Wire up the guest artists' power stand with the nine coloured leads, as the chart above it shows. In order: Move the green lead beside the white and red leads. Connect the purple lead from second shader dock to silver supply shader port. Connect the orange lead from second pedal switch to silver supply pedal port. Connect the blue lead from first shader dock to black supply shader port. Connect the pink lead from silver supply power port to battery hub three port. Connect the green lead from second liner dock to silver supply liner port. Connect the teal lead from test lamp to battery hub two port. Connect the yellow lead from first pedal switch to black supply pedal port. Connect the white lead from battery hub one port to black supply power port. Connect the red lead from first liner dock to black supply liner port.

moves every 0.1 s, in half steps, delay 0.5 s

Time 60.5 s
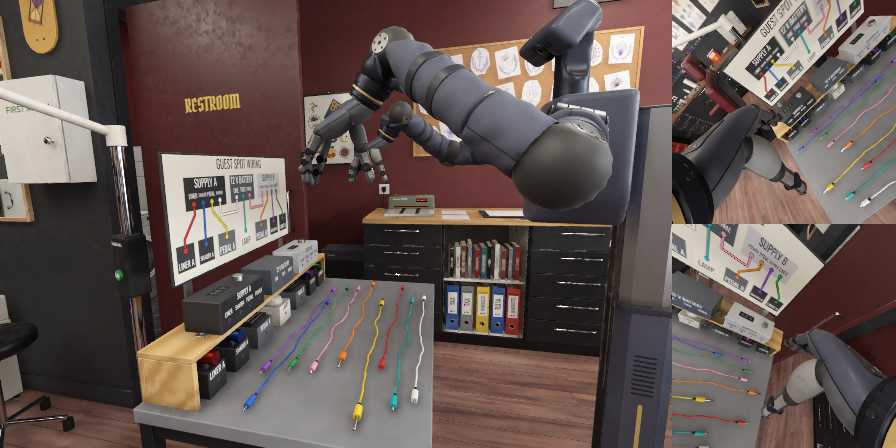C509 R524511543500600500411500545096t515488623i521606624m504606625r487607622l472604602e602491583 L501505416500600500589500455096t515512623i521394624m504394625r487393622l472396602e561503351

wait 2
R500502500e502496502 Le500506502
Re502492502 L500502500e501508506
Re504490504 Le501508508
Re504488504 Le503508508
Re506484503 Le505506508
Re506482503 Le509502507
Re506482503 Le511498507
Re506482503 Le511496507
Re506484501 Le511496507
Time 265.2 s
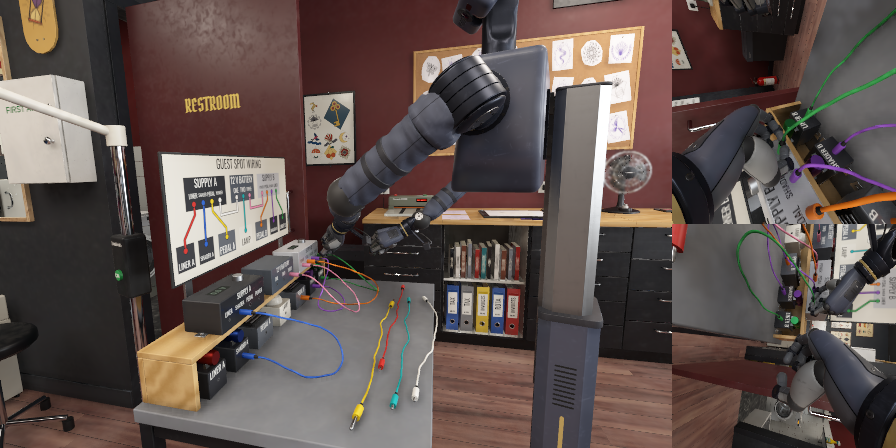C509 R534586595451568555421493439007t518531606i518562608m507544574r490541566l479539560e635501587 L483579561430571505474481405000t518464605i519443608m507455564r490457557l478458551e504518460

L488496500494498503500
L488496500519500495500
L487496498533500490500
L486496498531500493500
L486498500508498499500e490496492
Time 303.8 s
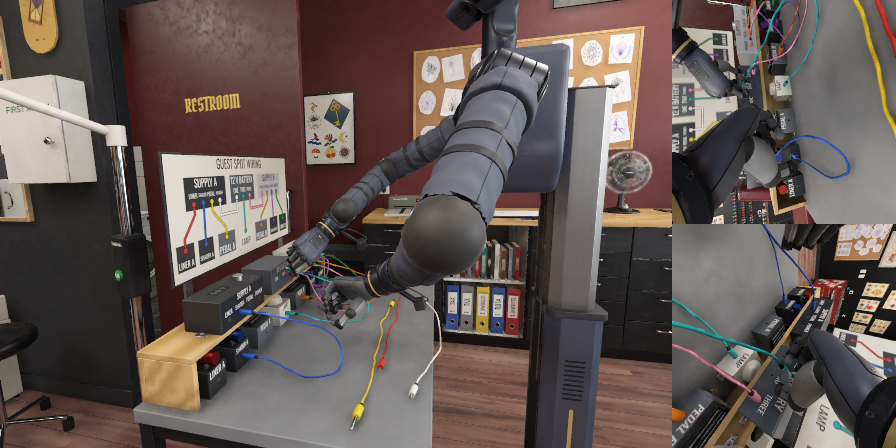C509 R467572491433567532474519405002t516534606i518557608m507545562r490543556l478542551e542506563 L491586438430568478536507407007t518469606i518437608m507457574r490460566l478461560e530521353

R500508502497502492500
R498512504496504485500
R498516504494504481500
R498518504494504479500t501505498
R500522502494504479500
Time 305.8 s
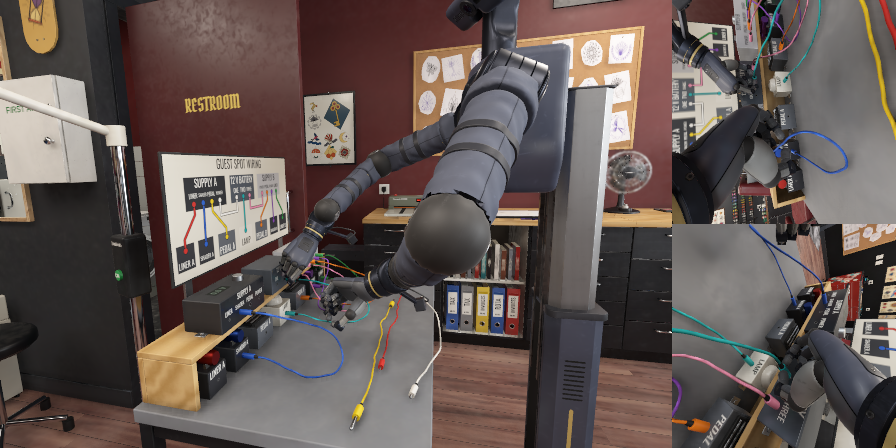C509 R465579493454583530474519405002t517534606i518557608m507545562r490543556l478542551e535499559 L491586438430568477536507407007t518469606i518437608m507457574r490460566l478461560e530521353

R492498503503500512500t503523485i504479484m500500499l501500499
R485496504504500504500t503519488i504482487r500501499
R485496504512500497500t503521486i504480486
R487498505525500495500t503524484i504479484
R487498505531502493500t503525483i505478483
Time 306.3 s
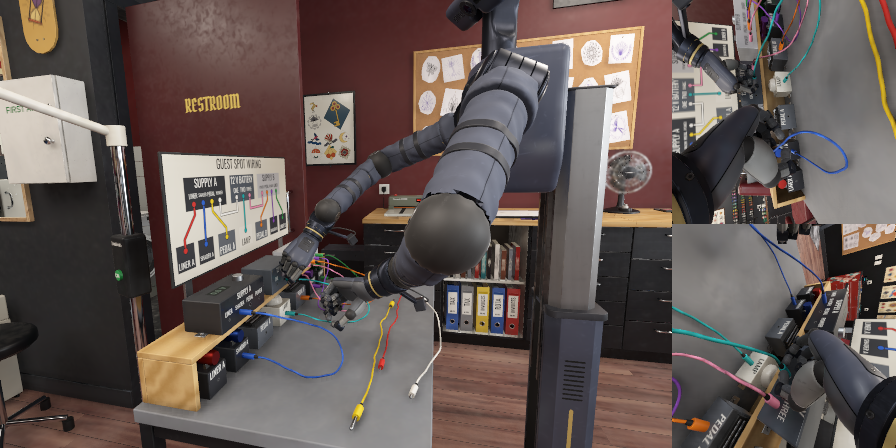C509 R465579493450581531473519406002t516535606i519557608m507545563r490543557l478542552e537502560 L491586438430568477536507407007t518469606i518437608m507457574r490460566l478461560e530521353

R489498505527502493500
R489498505504500498500e491486493
R489498507481500506500
R489498509469500511500
R489498509471500509500
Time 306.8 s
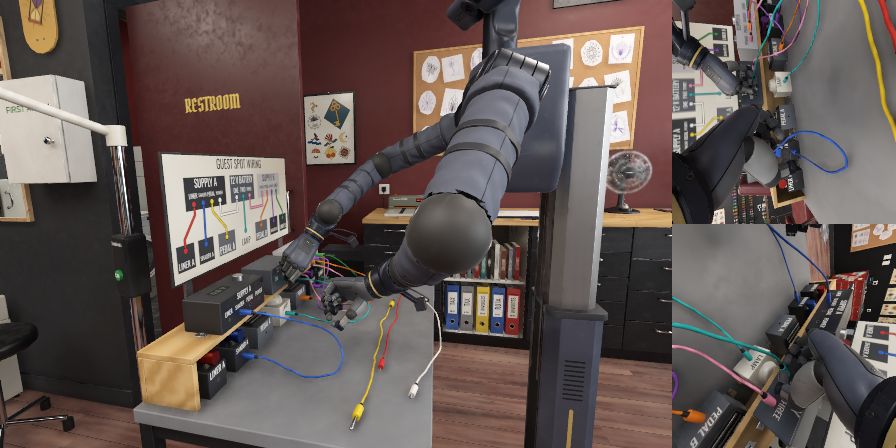C509 R464579494450577540473531409001t517535607i519557608m507545562r490543556l478542551e533500555 L491586438430568477536507407007t518469606i518437608m507457574r490460566l478461560e530521353

R489498507494500503500
R487500505518500498500
R488500503533500494500
R487500505533500494500
R487500507508500501500
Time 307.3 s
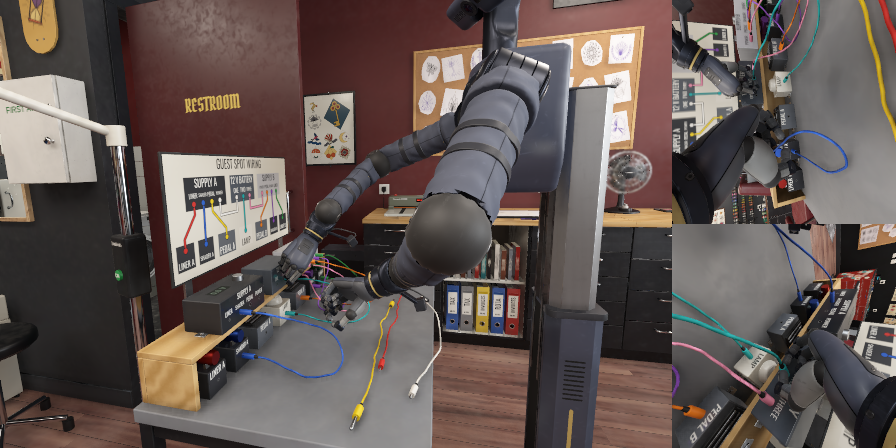C509 R464578493448578534473523407001t517535607i519557608m507545562r490543556l478542551e536501559 L491586438430568478536507407007t518469606i518437608m507457574r490460566l478461560e530521353

R487498509483500508500
R491498509468500513500
R491498509470500513500
R491498507495500506500
R489498505520500500500
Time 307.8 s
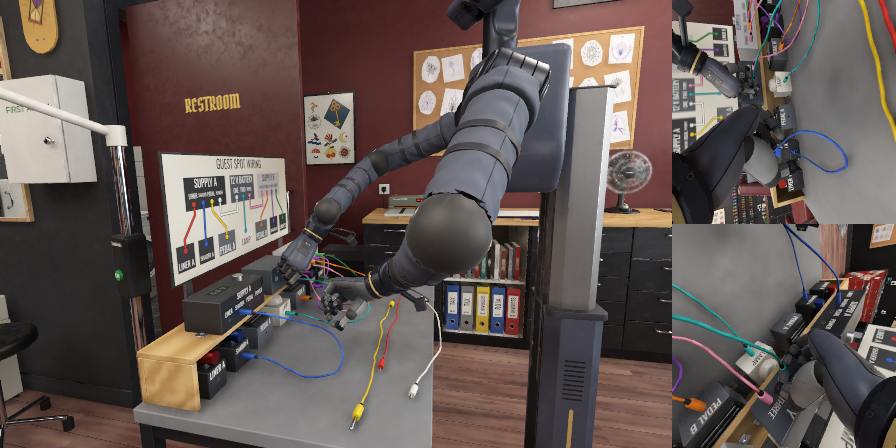C509 R463578493450573546474538411001t518535607i519557608m507545562r490543556l478542551e531499553 L491586438430568478536507407007t518469606i518437608m507457574r490460566l478461560e530521353

R488498503532498497500e464474464
R488498503535498496500 L498502500
R487498505522500498500
hold
hold
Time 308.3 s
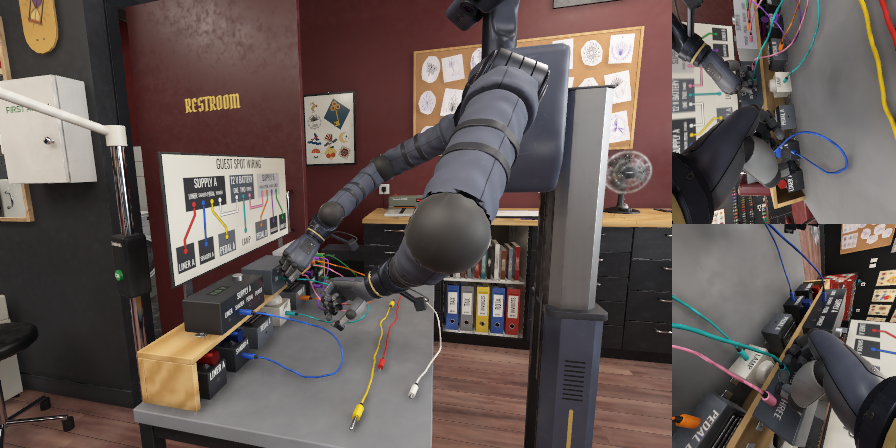C509 R463579494445576535473523407001t517535607i519557608m507545562r490543556l478542551e535502558 L491586438430568477536506407007t518469606i518437608m507457574r490460566l478461560e530521353

R493498505502500500500t501520487i503482488 L501502494500496500500t500502501i500499500
R496498504t500507497i501493497 L503506486500490500500
R500500502t500499500i500501500 L506508479500486500500
R502500500t500497500i499502500 L509510473500482500500
R502498496t500496500i499504500 L509510469500480500500
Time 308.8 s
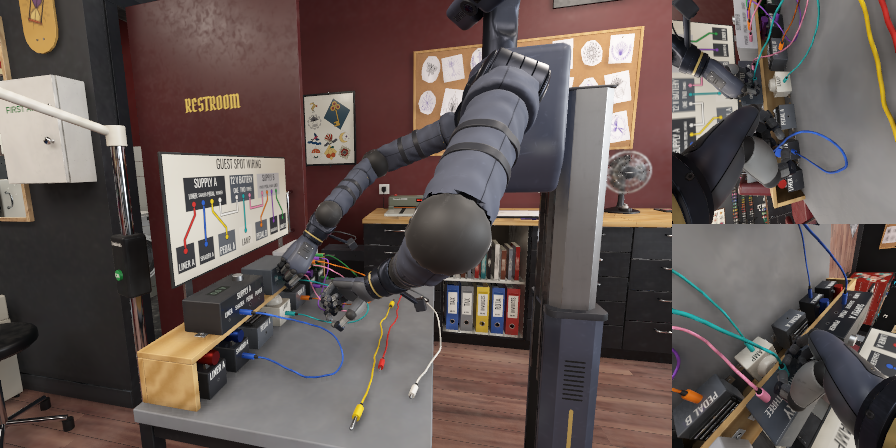C509 R463579494446569548474540412001t518535607i519557608m507545562r490543556l478542550e531499552 L491586438430568477536507407007t518469606i518437608m507457574r490460566l478461560e530521353

R507492495500502500500t500499500i500501500 L509510469500480500500
R515482492500504502500t500496500i500505500m500499502r500499502l500499501 L510510467500482500500
R525476493500510504500t500497500m500499507r500498504l500499503 L512510467500482502500
R540478500497520506500t500498500i499503500m500498507r500496505l501498506 L512510467500480502500
R551482508497528510500m500499507r500498506l500499504 L511510469500480500500
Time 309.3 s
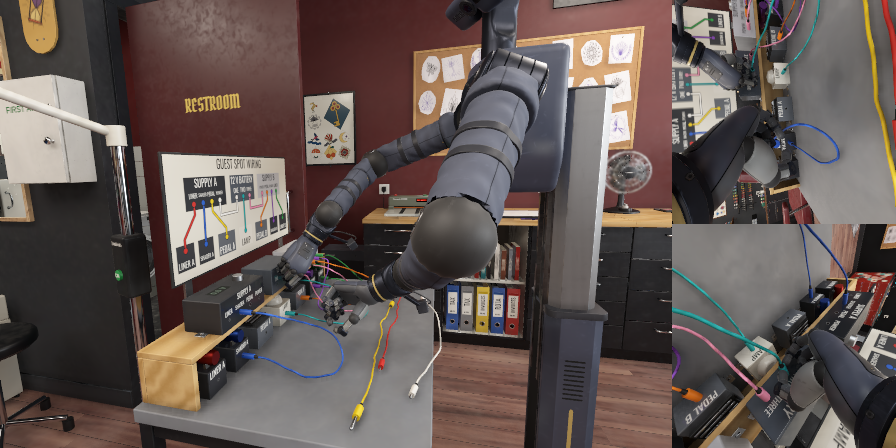C509 R463578494446568548474541413005t518532607i518559608m507545562r490543556l478542550e531499552 L493588432434568469548507413009t518470607i518436608m507457574r490460566l478461560e533522352

R557484512497534512500m500500505r500500504 L509512469500480500500
R559486514497536512500r500501503l500500502e517524510 L509510469498480500500
R557496514497536512500m500500502r500500502 L509510469498480500500e504504500
R557510516499534512500r500500502 L509508469500480500500
R554520518499536512500l500500502 L510506467500482500500
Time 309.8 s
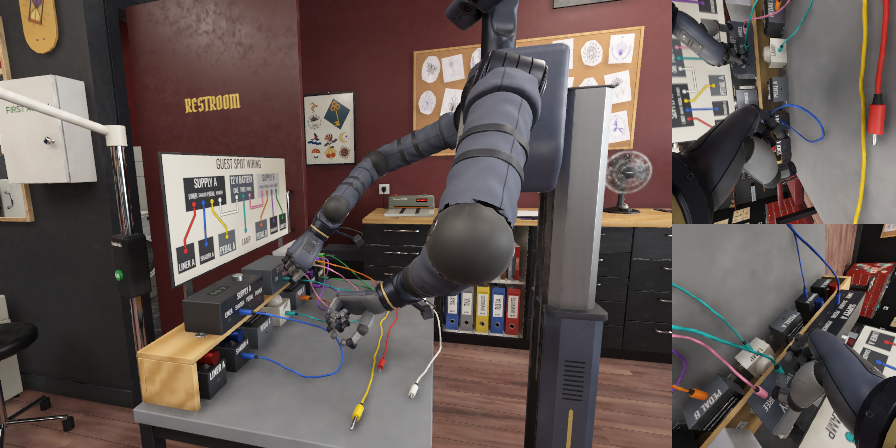C509 R470574493449567553464539415009t518529607i518564608m507543569r490540561l479540555e534501555 L496591423439568459562508422009t518471607i518436608m507457574r490460566l478461560e537524351

R552528518499536512500 L512504467500482500500
R552528518497536512500 L512502467500480500500
R552530518497534512500l501499501 L512500467500480500500
R552530520499534512500 L512500467500480500500
R552530520499536512500 L510500467498480500500
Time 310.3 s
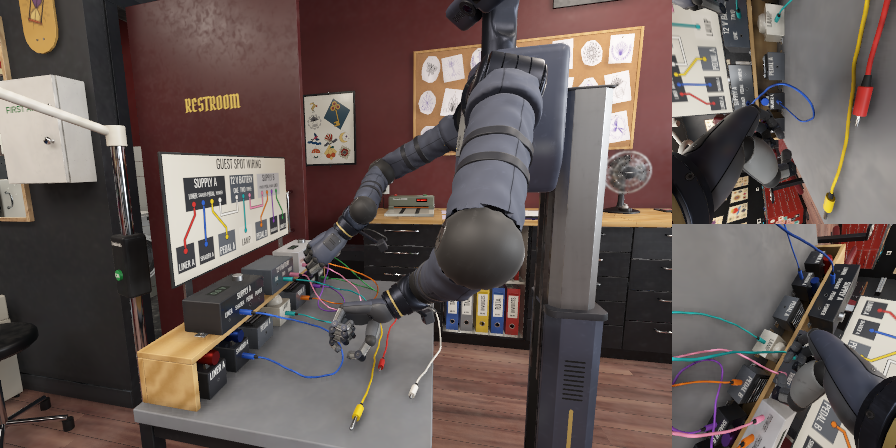C509 R485573498461564566435531431009t518529607i518564608m507543574r490540565l478540558e539510557 L499594414448568448575507434009t518471607i518436608m507457574r490460566l478461560e540525351

R552530520497536512500e526538485 L510500467498480500500
R552528520497534512500 L510500465500480500500
R552526518499534512500 L510502467500482500500
R554522518499536512500 L509504469500482500500
R556518518497536514500 L507512475500484500500
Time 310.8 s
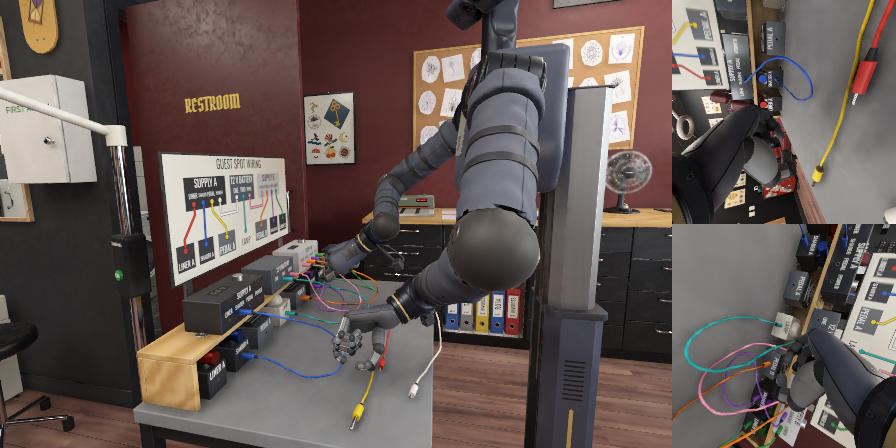C509 R500580503477563574413520455009t518529607i518564608m507543574r490540566l479539560e547522554 L502594405458568440585507448009t518471607i518436608m507457574r490460566l478461560e543525349

R556518518497534512500 L502518480500488500500
R553516514497532510500e551538489 L500522486500492502500
R549514513497530510500e592558484 L499522490
R553516516499532512500e623566477 L499520494500498500500
R558518522499534512500e626556469 L499516494
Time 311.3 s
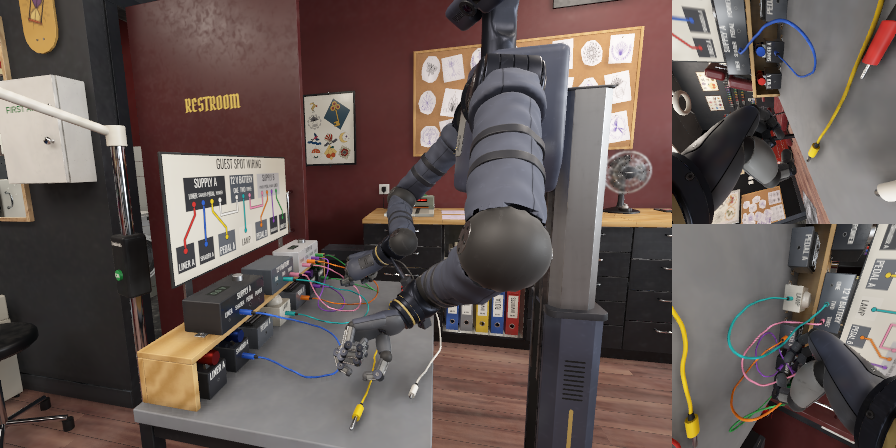C509 R516588509496564577401507489009t518529607i518564608m507543574r490540566l479539560e556532551 L505595395470568434593507465009t518471607i518436608m507457574r490460566l478461560e545525348

R552520522499530510500e604538471 L500510496
R544528521499524508500e579524478 L500506498
R530534517499516506500e558514482
R517538514e544510485
R507532511e532506487
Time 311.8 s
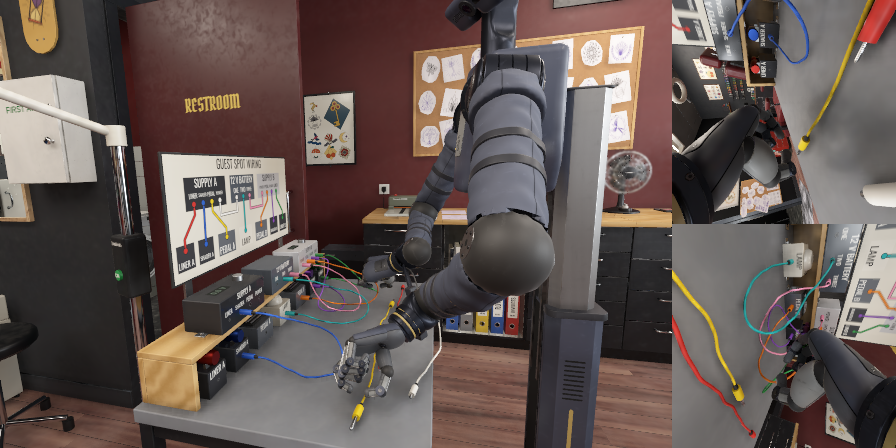C509 R531592513512567573402497519009t518529607i518564608m507543574r490540566l479539560e580545546 L505601393472568432595507469009t518471607i518436608m507457574r490460566l478461560e546526349

R503518506e521504490
R500508502500500502500e511502493
hold
hold
hold
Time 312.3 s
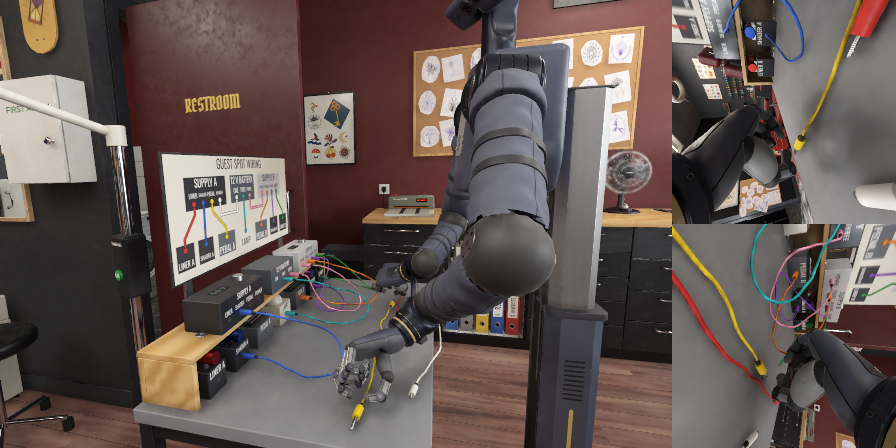C509 R539600517519568571405494531009t518529607i518564608m507543574r490540566l479539560e596549541 L505602392472568432595507469009t518471607i518436608m507457574r490460566l478461560e546526349

hold
hold
L500502500
R500510500500502500500 L500510502
R500520500e510506481 L502520504
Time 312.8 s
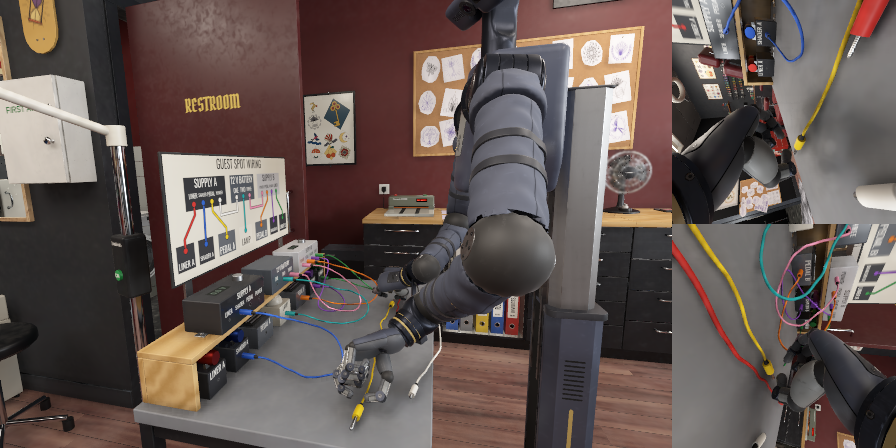C509 R539602517518568571405493532009t518529607i518564608m507543574r490540566l479539560e597550540 L505601392472568432595507469009t518471607i518436608m507457574r490460566l478461560e546526349

R500528500500504500500e521508472 L501528506500502500500
R500532498e521508470 L502532504
R500526498e517506476 L500526502
R500518500e514504483 L500518500
L500510500
R502506502 Lt501500500
Lt502501501
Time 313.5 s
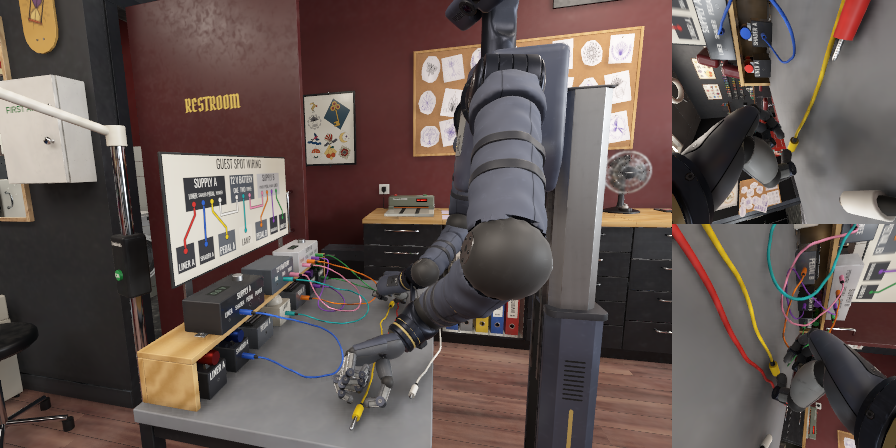C509 R539606518520568570406493534009t518529607i518564608m507543574r490540566l479539560e600551536 L505606393472568432594507468009t518471607i518436608m507457574r490460566l478461560e547529351

Rt502504501i501494500 Lt502496501i500505500
hold
Ri501494499 Li501505500
Rt502503500 Lt502497500i501505499
Rt502502500i500499500 L500506498498500498500
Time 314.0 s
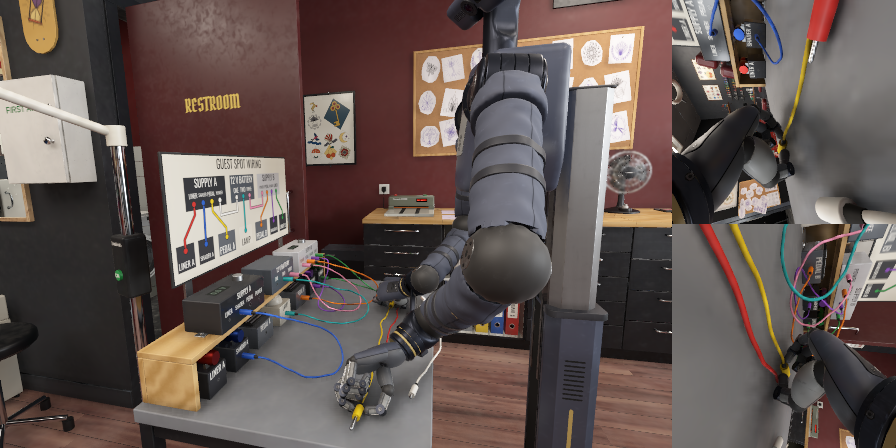C509 R539609517520569570406493534008t516530606i518564608m507543574r490540566l479539560e602551533 L505609393472568432594508468008t516470606i518436608m507457574r490460566l478461560e547530352

Rt503507496i502491495m500501499r500500499l500500499 Lt502499499i501504498
Rt504516491i504483490m500500497r500500497l500500497 Lt503490494i503513493m500500498r500500498l501500498
Rt504521487i504479486m500500497 Lt504482489i504520487m500500497r500500497
Rt504520489i504481488m500500497r500500497l501500497 Lt503480488i503520486m500500497r500500497l501500497
Rt504519489m500500497r500500497 Li503521487m500500497r500500497
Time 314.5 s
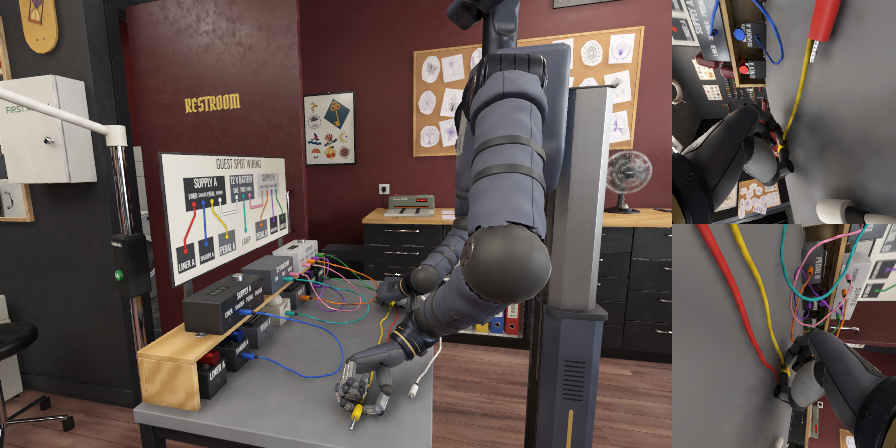C509 R539609517520569570406493534004t516533607i518559608m507543574r490540566l479539560e602551533 L505609393471568433594508468003t516466606i518439608m507457574r490460566l478461560e547530352

Rt504517490i504482489m500500497l501501498 Lt503481489i503520488m500500497r500500497l500500498
Rt503516491i503483490m500500497r500500497l500500498 Lt503482489m500500497r500500497l500500498
Rt503515492i503484491m500500497l500500498 Lt504483489i504519488m500500497r500500497l500500498
R500502500t503514493i503485492m500500497r499501497l500500498 L502502498t503484490i503518489m500500497r500499497l500499498
R502494498m500500497l500501498 L504494500t503485491i503517490m500500497l500499498
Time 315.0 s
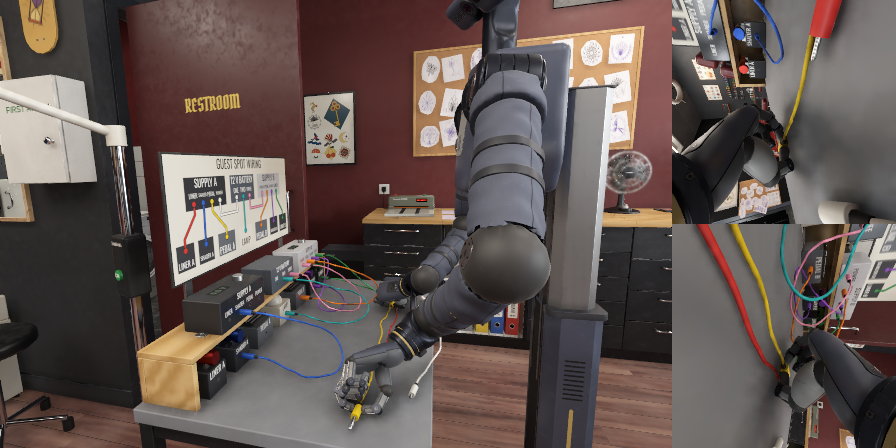C509 R539609517520568570406493534002t516534606i519558608m507543570r490540562l479539556e602551534 L504609393472568432595508468002t517465605i519440607m507457571r490460563l479460557e547530352

R501482494500496498500t503513493i502486492m500501498 L505484507500504500500t503486492i503516490m500500497r500499498l500499498
R497470490502490498500t503511494i502488493m500501498r500501499l500501499 L502472514500510500500t502488493i501514491m500499498l500499498e489488493
R490464485502482500500t502507497i501492496r500501499l500501499e514498503 L499470528498518500500t501492496i501510495m500499498r500499498l500499498
R480464480500472500500t501505498i500494497m500501499r500501499e517496508 L493472542498528500500t501496498i498506497
R474464477500466500500m500501500r500501499 L491476549498534500500m500499499r499499499
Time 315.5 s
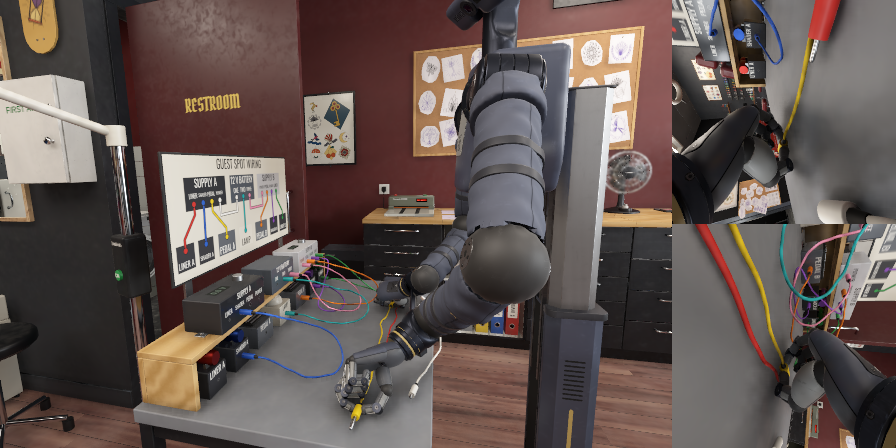C509 R539609517520568570406493534002t516534606i519558609m507543565r490541558l479540553e602551534 L505609393472568432594507468001t517465606i519441608m507457566r490459558l479460553e547530352

R472464477500464502500t500504498m500500501r500501500 L490478551498536498500r499498500
R472466479500464502500i501495497m500499502l500500501 L490478553498538498500i501505497
R472466479500464500500t501504498r500500501 L488476553498538500500t501496498r500499500
R474466479500464500500m500500502r500500501 L488476551500536500500t501495497i501506496
R474464477500464500500r500500501l501500501 L489478549500536498500t501496498i501504497
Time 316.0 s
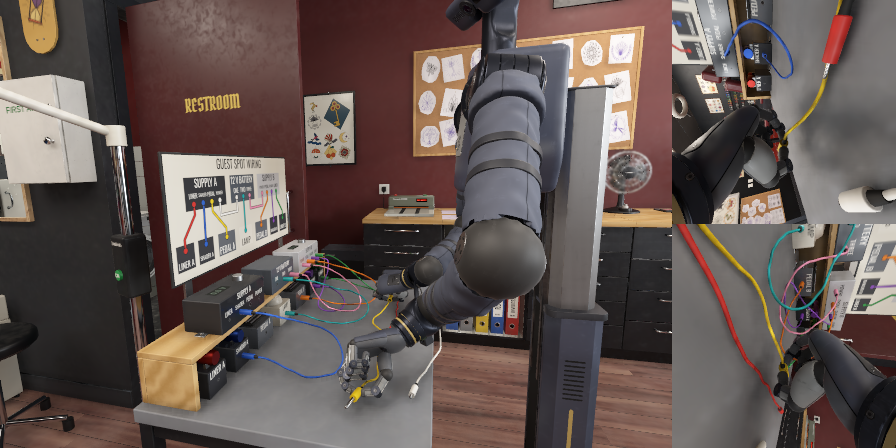C509 R535599513506568573401493515003t517533607i519557609m507545562r490542556l478541551e604551536 L504601402459567438586507450003t517466606i518442608m507455562r490458556l478458551e544527351

R472466477498464500500 L488478551498538498500t500494497i501506497
R472466479498464500500e477484542 L488478551498538500500
R472466481500464502500 L488480551500538500500t500492496i501508496
R472466479500462502500t500505497 L488486553500536498500t501491496i502509495e472482501
R472466479498462500500 L486488555498536498500t501490495i502510494
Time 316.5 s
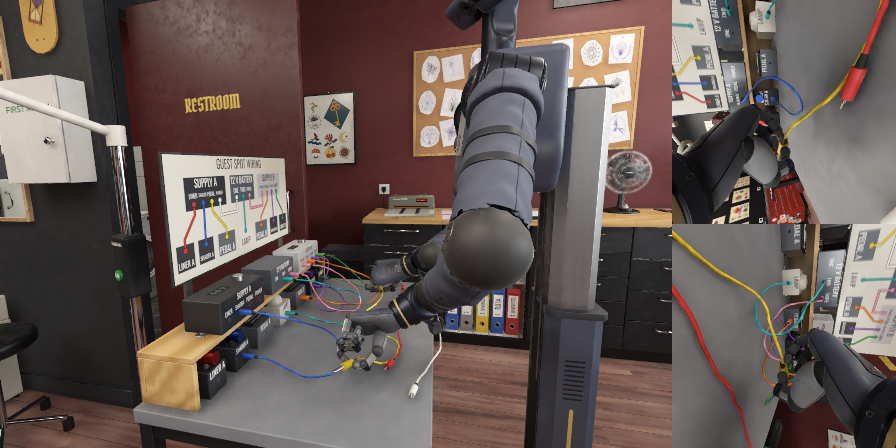C509 R527591507484568572401493485003t518533607i519557609m507544565r490542557l478541552e602548545 L500596415443567452567505426003t518466606i518442608m507455562r490457556l478458550e539523349

R470466479498464500500 L486490555498538498500t501488494i502512493
R470466479500464500500i500494497m500500499 L486490553500538498500t501487493i502513492
R470466479500464500500r500500499l500500499 L488490553500536498500
R470466481498464500500t500506497 L486490553498536500500
R472466481498464500500t500505497m500500499 L486492555498538500500t502488494i500512493
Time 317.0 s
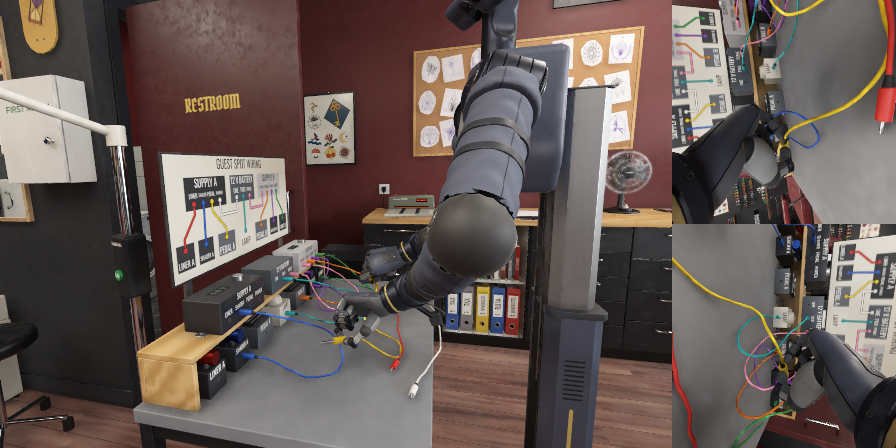C509 R519582501461568562412492452003t518533607i519557609m507545565r490543558l479541553e596543555 L497591430431567473539503408003t517466606i518441608m507455562r490457556l478458550e533519350

R470468481500464502500t500506497i501493497 L480494550498538498500
R468470480500462502500t501507496i502492496m500500499r500501499e456460537 L473500541500536498500
R465476486498462500500t501508496l500501499 L460506532500532498500
R458486493498464500500i502491495 L453512523500528498500t502489494i502511493
R454496501500466500500t501509496 L446514518500520498500t502491495i502510494
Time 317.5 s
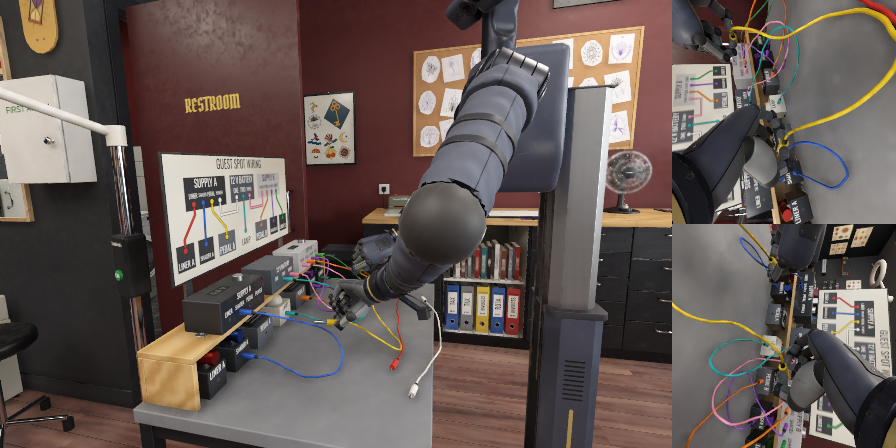C509 R510573495443568545433492427003t517533607i518558609m507545564r490542557l478541552e588536564 L493588445426567496505501400002t516465605i521442608m507455562r490457556l478458550e526517353

R451502507500470500500 L444518516t501492496i502509495
R449504507498478500500 L446518516500502500500t500496498i501505497
R447506506 L446518516
R451506505500496500500t501507497i501492496m500501499 L448516516
R457508505t500505497i500495497 L450512515
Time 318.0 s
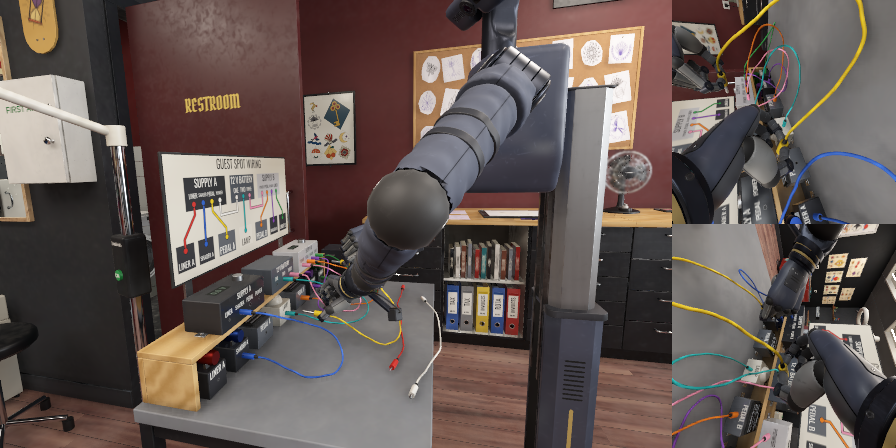C509 R499567490430568522464492407003t517533607i519557609m507545563r490543556l478542551e577525573 L482590456429568518475500403003t517466606i518442608m507455562r490457556l478458550e518513357

R465506508t501504498m500500501r499499501l501499501 L459508512
R477504506m500499502 L471506509
R490502503m500499502r500499502l501499501 L485504504
Rt500504498
hold
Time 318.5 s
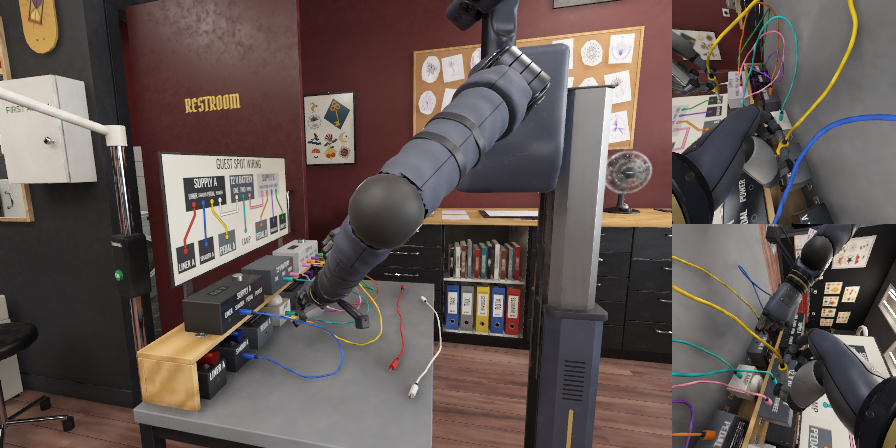C509 R485568491428568514474492404003t517533607i519557609m507545563r490543556l478542551e568520574 L468594460429568519474500403003t517466606i518442608m507455562r490457556l478458550e513515365

hold
hold
L500500500
hold
L500500500498500500500
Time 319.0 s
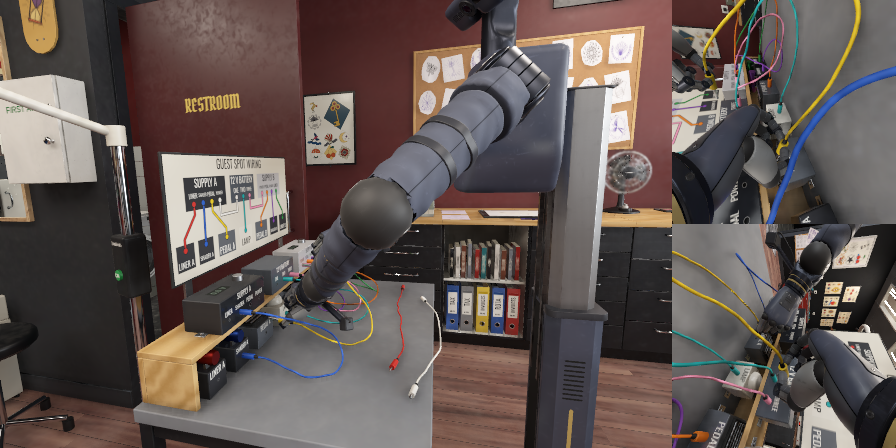C509 R482569492428568514474491404003t518533607i518557609m507544565r490542558l479541552e566519573 L464595462429568519474500403003t517466606i518442608m507455562r490457556l478458550e512516368

L500500502492500501500
L500498502485500504500e461464522
L502500502479500506500t500495497i501506497
L500500502479500506500
L500500500483500504500t501493497i502507496
L502500500490500501500t500495497i501506496
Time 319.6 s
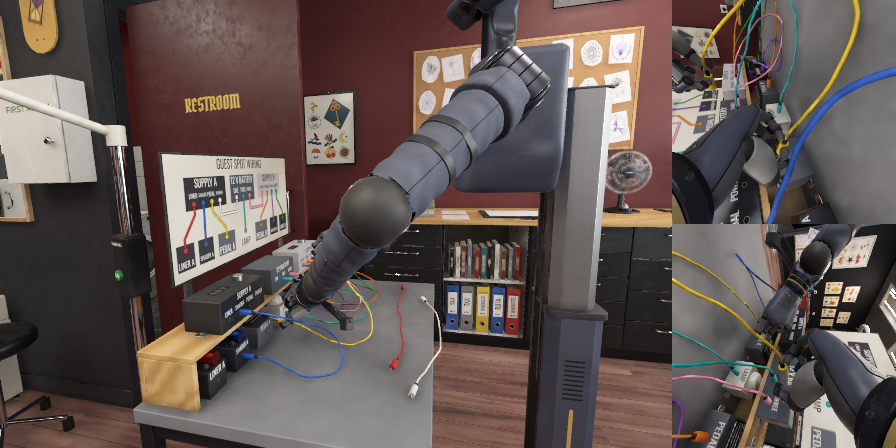C509 R482569492428568514474492404003t518533607i518557609m507544565r490542558l479541552e566519573 L463595461429568517474498403003t517466606i518442608m507455562r490457556l478458550e510515368

L500500498t500495498i501505497
hold
Li501506497
hold
hold
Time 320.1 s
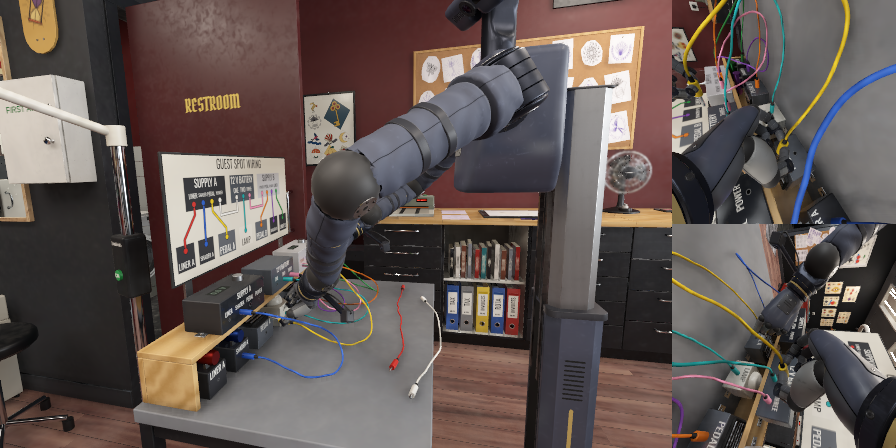C509 R482569492428568514473491404003t518533607i518557609m507544565r490542558l479541552e566519573 L463595461426567507474482405003t517466606i519442608m507455562r490457556l478458550e501506375

L500508500498500496500
L498518500497500492500
L498530502496498485500
L496536502496498481500t501494497i502507496m500500501
L494530501498498484500t501490495i502510494l500500501
